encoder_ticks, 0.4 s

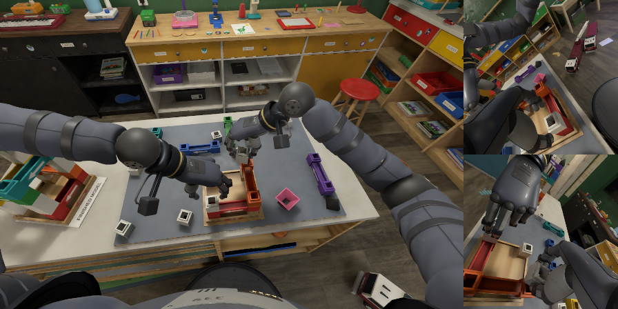R joints 54 26 -53 107 73 -79 -16, 465 -3 165, -1 0 -100, 15 99 0, 30, tips 15 23 124, 23 68 126, 6 68 125, -10 42 56, -22 41 51. L joints 101 53 -116 138 73 -37 12, 334 78 154, 1 0 -100, -21 98 -1, 51, tips 15 -13 124, 23 -80 125, 6 -80 125, -10 -41 63, -22 -40 57. Torso joints 628. Base. Head 4 53. Camera 125 5 611, 60 4 -80, 7 -100 0
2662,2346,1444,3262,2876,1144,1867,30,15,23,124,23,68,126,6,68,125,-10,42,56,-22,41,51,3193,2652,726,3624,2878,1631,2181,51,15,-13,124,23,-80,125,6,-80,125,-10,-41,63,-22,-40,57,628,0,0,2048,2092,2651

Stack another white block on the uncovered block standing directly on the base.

2697,2179,1374,3113,2907,1144,1718,15,17,48,116,22,54,122,5,57,120,-11,43,55,-22,42,51,3242,2823,715,3628,3187,1561,1733,52,15,-14,124,23,-80,125,6,-80,125,-10,-41,65,-21,-40,59,628,0,0,2048,2090,2651
